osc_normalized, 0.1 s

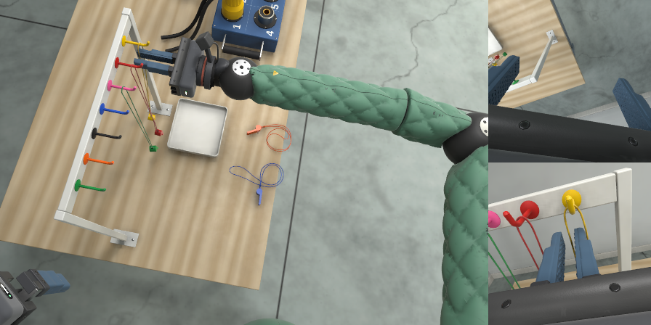R 945 -326 1222, 81 58 0, 58 -81 0, 13. L 641 48 1462, 0 0 -100, 0 100 0, 110. Camera 528 -152 1926, 15 -24 -96, -69 -72 7

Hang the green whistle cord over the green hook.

[-0.045, -0.022, 0.003, 0.000, 0.000, 0.000, 0.76, 0.000, 0.001, 0.000, 0.000, 0.000, 0.000, -1.00]
